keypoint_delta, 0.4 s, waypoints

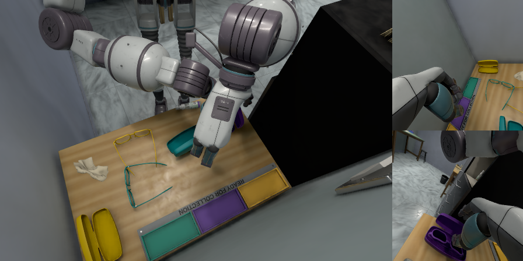R 151 649 418, 13 99 3, 96 -14 24, 65, tips 21 45 153, 30 130 153, 6 130 155. L 52 459 184, 0 100 0, 25 0 97, 15, tips 21 -40 153, 34 -76 155, 9 -76 155. Base. Camera 743, 6 90 43, 100 -6 0

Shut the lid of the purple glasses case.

R482507496505499500496500498t500500500m500500500 L500500500501499504499499496t500500500i500500500m500499500
